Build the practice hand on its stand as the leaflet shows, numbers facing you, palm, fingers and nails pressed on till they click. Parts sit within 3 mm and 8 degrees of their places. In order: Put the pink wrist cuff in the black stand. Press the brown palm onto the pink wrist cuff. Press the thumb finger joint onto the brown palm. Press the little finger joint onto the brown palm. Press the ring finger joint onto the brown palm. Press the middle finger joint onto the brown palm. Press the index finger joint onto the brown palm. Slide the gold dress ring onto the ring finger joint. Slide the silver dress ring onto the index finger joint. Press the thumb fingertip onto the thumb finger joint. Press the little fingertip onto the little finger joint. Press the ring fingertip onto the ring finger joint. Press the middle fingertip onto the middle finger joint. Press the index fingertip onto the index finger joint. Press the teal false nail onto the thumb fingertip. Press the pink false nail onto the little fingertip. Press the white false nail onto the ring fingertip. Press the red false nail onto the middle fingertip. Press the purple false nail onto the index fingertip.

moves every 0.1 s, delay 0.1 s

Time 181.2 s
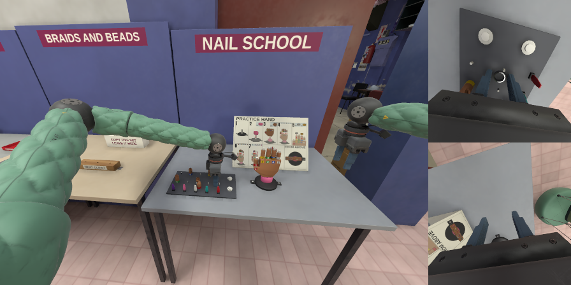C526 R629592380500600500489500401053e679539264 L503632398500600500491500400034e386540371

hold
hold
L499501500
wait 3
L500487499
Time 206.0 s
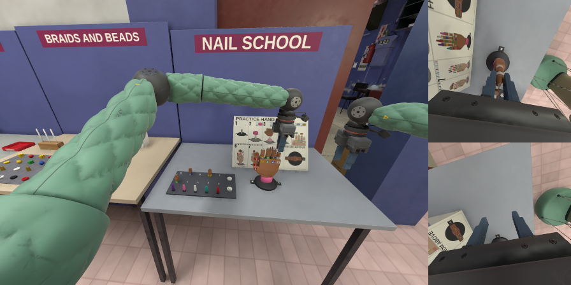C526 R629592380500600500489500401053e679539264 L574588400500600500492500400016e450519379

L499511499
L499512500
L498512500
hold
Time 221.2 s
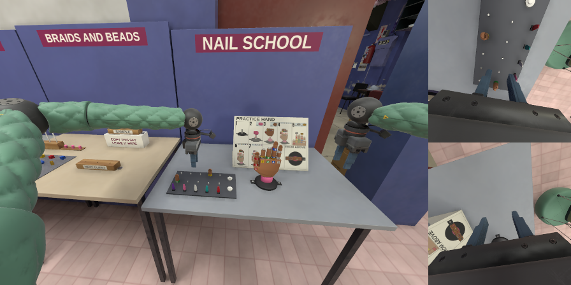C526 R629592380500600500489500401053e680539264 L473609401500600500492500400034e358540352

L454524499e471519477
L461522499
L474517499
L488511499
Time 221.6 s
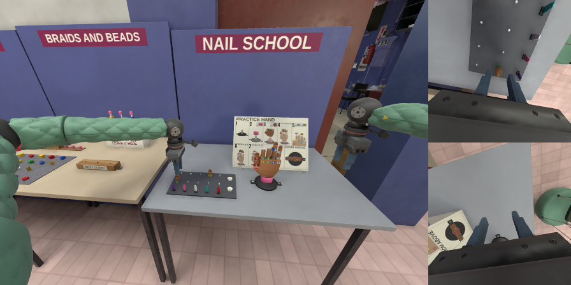C526 R629592380500600500489500401053e680539264 L457617401500600500492500400034e348546343

L496505500
hold
hold
hold
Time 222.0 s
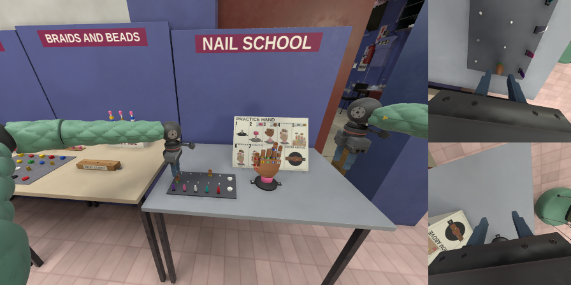C526 R629593380500600500489500401053e680539264 L455619401500600500491500400034e345548341

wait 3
L502500498
L503500498
hold
hold
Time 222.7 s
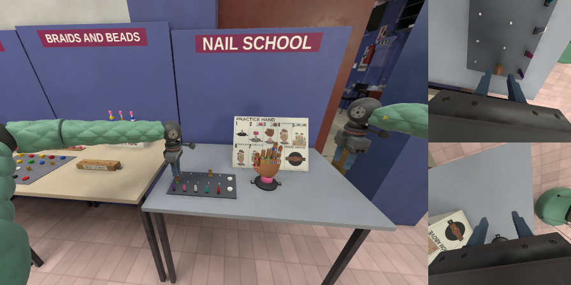C526 R629592380500600500489500401053e680539264 L456619401500600500492500400034e346548342

hold
L500510499501501500500
L499520499
L499525499
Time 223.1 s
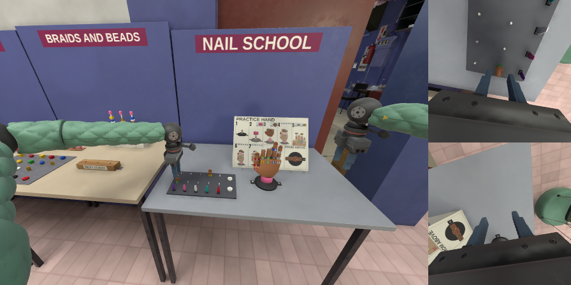C526 R629592380500600500489500401053e680539264 L456622401500600500491500400034e346549342

L500525499e504503505
L501519499
L501510499
L500504499
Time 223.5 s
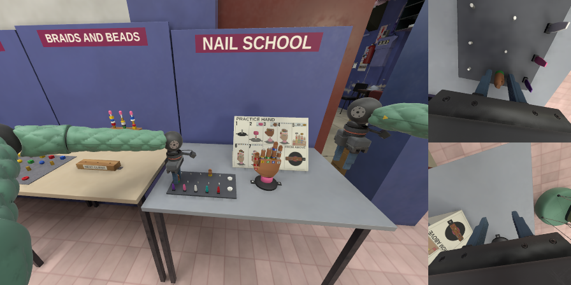C526 R629592380500600500489500401053e680539264 L455631401500600500491500400034e347550343

hold
hold
L501500499500500500466
hold
L500500499
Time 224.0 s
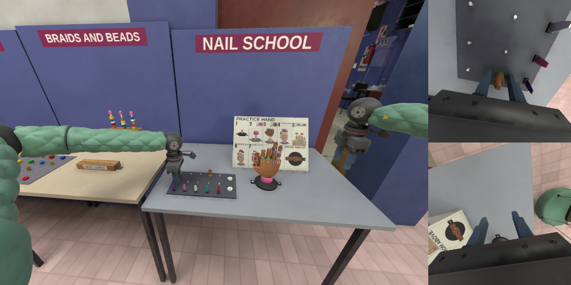C526 R629592380500600500489500401053e680539264 L455632401500600500491500400026e347551343

hold
hold
hold
L501487499
L503473499
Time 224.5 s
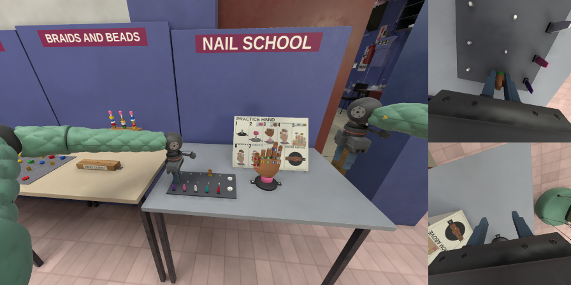C526 R629592380500600500489500401053e680539264 L455632401500600500491500400018e347551343

L516464499
L531463499e522479519
L542465499e532475526
L546469499e535476527
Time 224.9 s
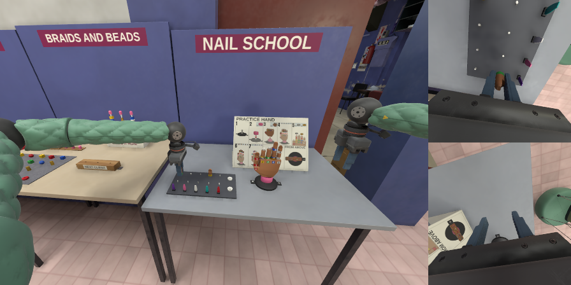C526 R629592380500600500489500401053e680539264 L462618401500600500491500400018e351546346

L547472499e538477527
L549472499
L549474499
L550475499e544479524
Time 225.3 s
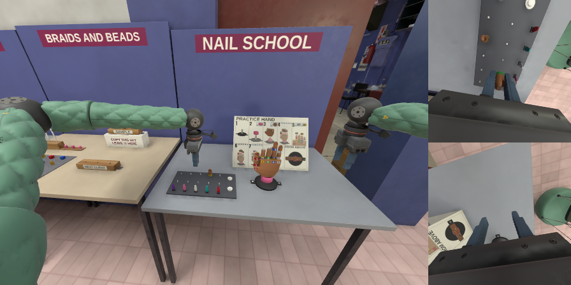C526 R629592380500600500489500401053e680539264 L485604401499600500491500400018e370534359

L550476499
L551476499
L550477499e547483519
L550478499e549482517
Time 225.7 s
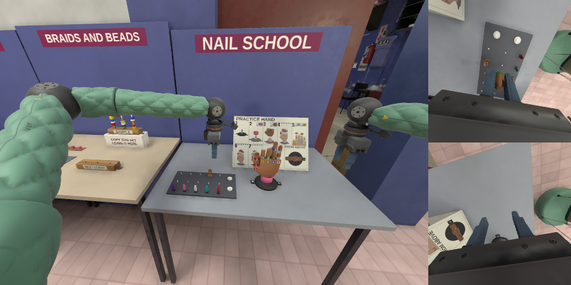C526 R629592380500600500489500401053e679539264 L507593401499600500491500400018e389525368

L550478499e549484515
L551478499e550486514
L551479499e551487512
L551480499e552488510
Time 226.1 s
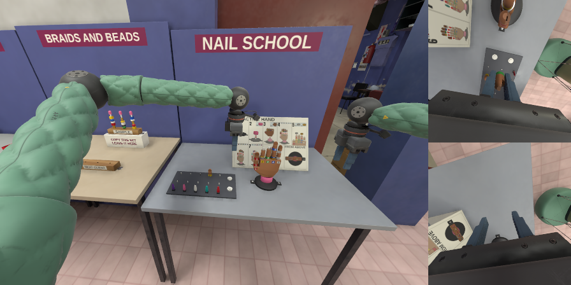C526 R629592380500600500489500401053e679539264 L526585401499600500491500400018e404519372

L551481499e553489508
L551481499e553491507
L548484499e551494505
L543489499e546495503
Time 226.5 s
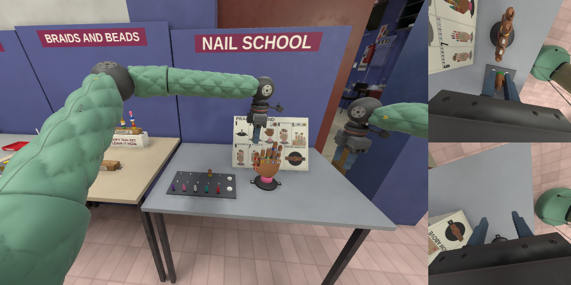C526 R629593380500600500489500401053e679539264 L548576401499600500491500400018e425514375

L530495500e535500503
L515500500
L505502499
hold
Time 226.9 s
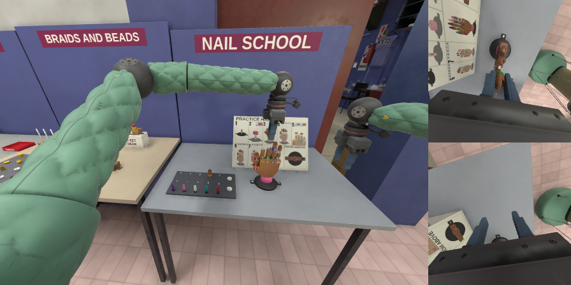C526 R629593380500600500489500401053e679539264 L562573401499600500491500400018e439512376

L499500499
hold
hold
hold
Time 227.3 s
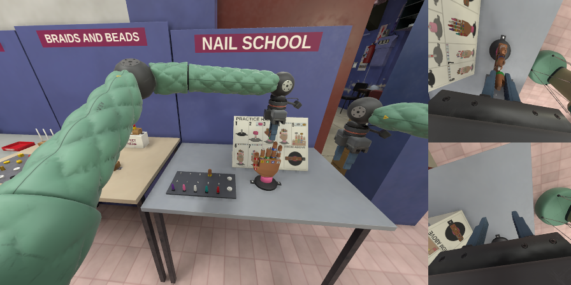C526 R629592380500600500489500401053e679539264 L563573401500600500491500400018e439512376

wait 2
L497500500
hold
L497500500
L498501499
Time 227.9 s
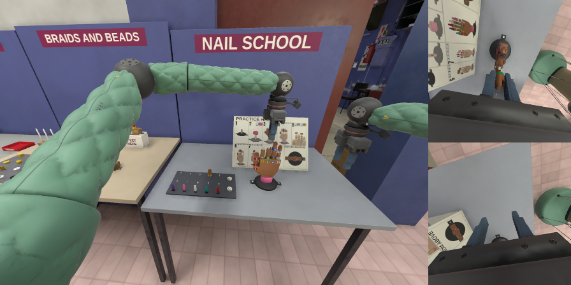C526 R629592380500600500489500401053e679539264 L562573401500600500491500400018e439512376

hold
hold
L499509499500499501500
L499518499
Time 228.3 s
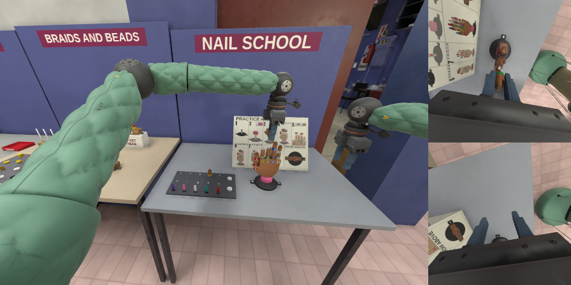C526 R629592380500600500489500401053e679539264 L562575401499600500491500400018e439513376

L499522500
L498519500e503508503
L498514499
L499509499
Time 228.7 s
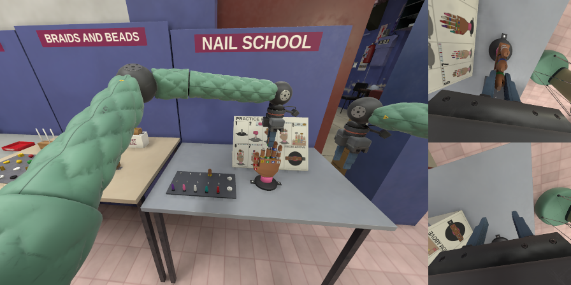C526 R629592380500600500489500401053e679539264 L562582401499600500492500400018e439515377

L499508499
L499509500
L499511500
L498512500
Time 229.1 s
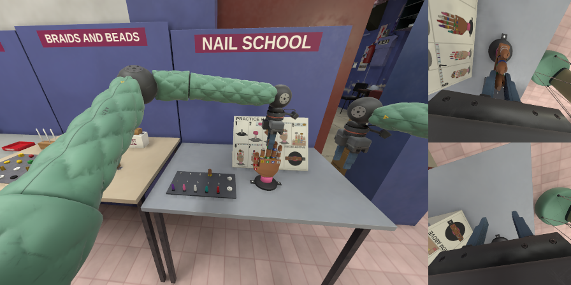C526 R629592380500600500489500401053e679539264 L562584401499600500492500400018e439517378

L498512499
hold
hold
L499503500
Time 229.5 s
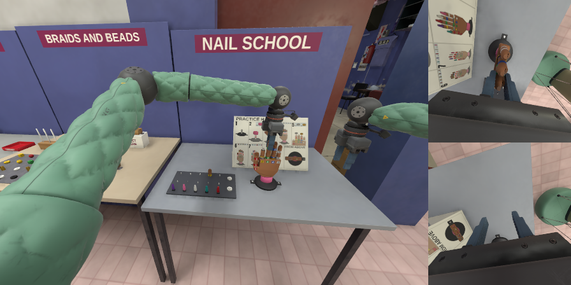C526 R629592380500600500489500401053e679539264 L562585401499600501492501400018e439518378

L499499500
hold
L498498499
hold
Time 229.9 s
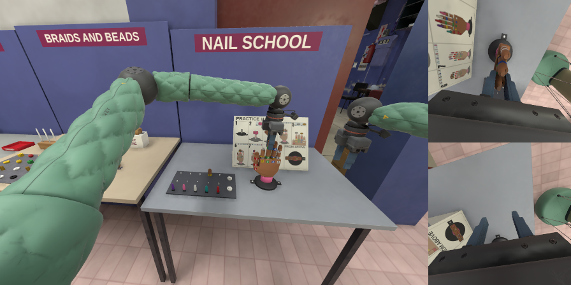C526 R629592380500600500489500401053e679539264 L562585401499600500492500400018e439518378

hold
L499499499500500500516
hold
hold
hold
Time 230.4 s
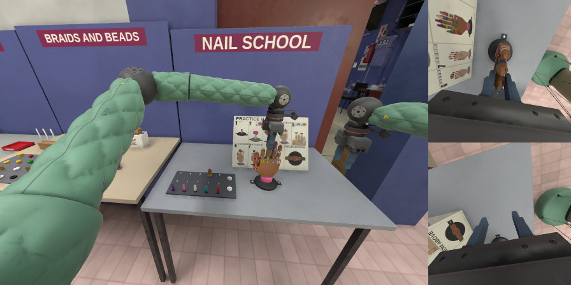C526 R629592380500600500489500401053e679539264 L562585401499600500492500400031e439518378

hold
L498501500
hold
hold
L499500499
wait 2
L499487500e503493498
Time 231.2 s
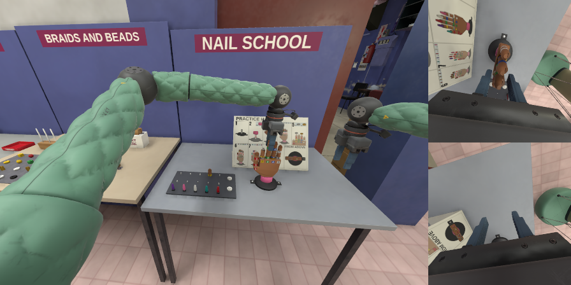C526 R629592380500600500489500401053e679539264 L562585401499600500492500400034e439517378

L496474500e500489496
L480475502e485492496
L462487506e469499497
L452504509e460507498
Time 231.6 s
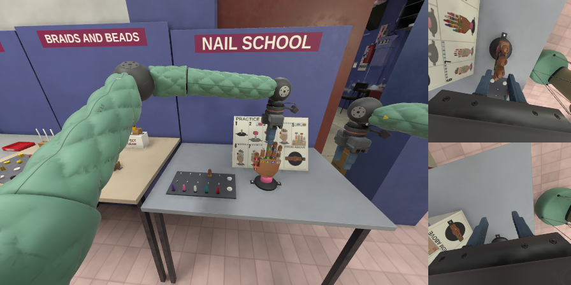C526 R629593380500600500489500401053e679539264 L557576402499600500492500400034e431513376

L449519509e458514499
L451528508e459518499
L453530508e461519499
L454533508e462521498
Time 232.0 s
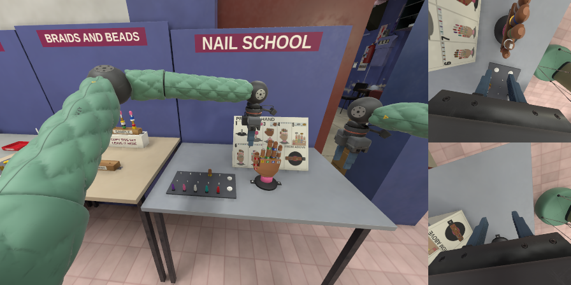C526 R629592380500600500489500401053e679539264 L539583406499600500492500400034e417517375

L453535508500500500500e462521496
L454535507e464522495
L456534507e466521494
L457536508500500500500e468521493
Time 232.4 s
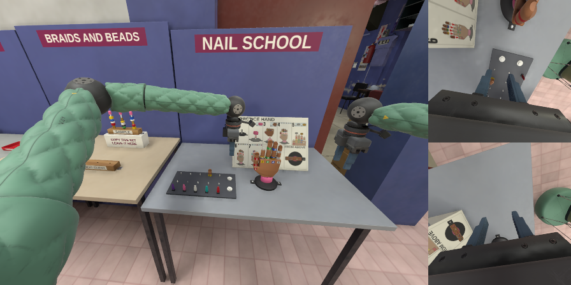C526 R629592380500600500489500401053e679539264 L519597409499600500491500400034e400526373

L458538507e468521492
L462535506e474519493
L466533505
L478524503
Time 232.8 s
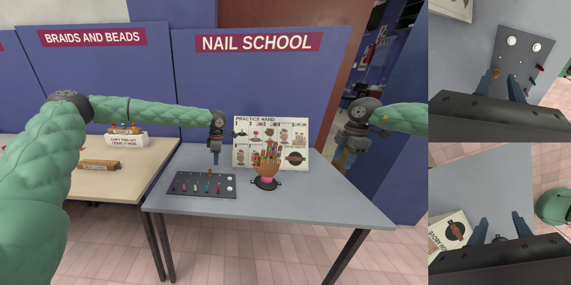C526 R629592380500600500489500401053e679539264 L502613413499600500491500400034e386534369

L488514502
L495506500
hold
L500500499
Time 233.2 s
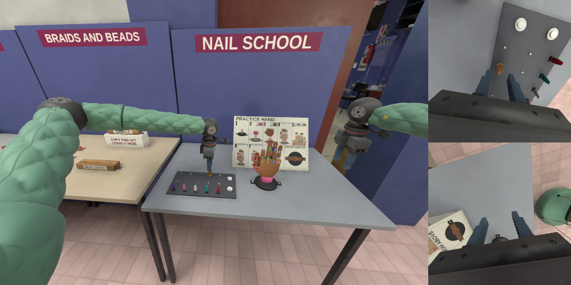C526 R629592380500600500489500401053e679539264 L495620414499600500491500400034e381539368

hold
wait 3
L502500499
hold
hold
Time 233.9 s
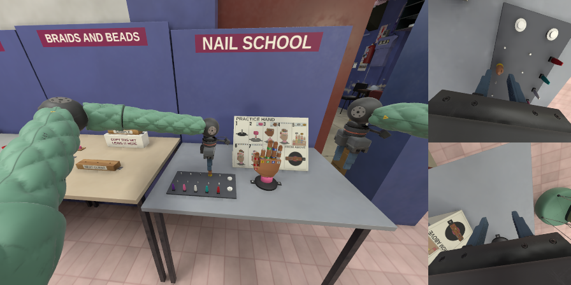C526 R629592380500600500489500401053e679539264 L496620414499600500491500400034e381539368

hold
L499510499500501499500
L499519499
L499525499e506509505
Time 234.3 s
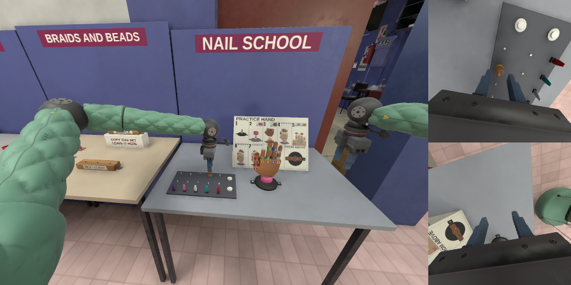C526 R629592380500600500489500401053e679539264 L495623414500600500491500400034e381539368

L500523499e507507505
L500517499e505506504
L500510500
L500504500
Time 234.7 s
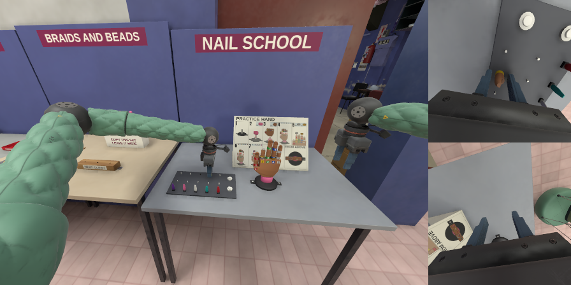C526 R629592380500600500489500401053e679539264 L495631414500600500490500400034e382543369

hold
hold
L500501499500500500466
hold
L500500499
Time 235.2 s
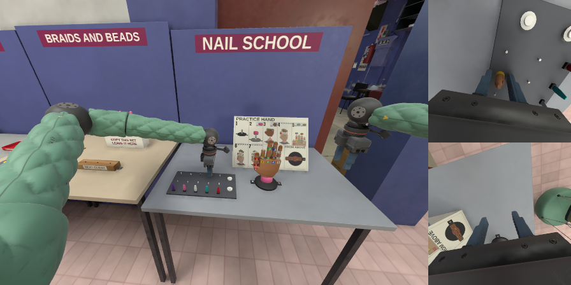C526 R629592380500600500489500401053e679539264 L495632414500600500490500400033e382543369

hold
hold
hold
L500488499
L502475499
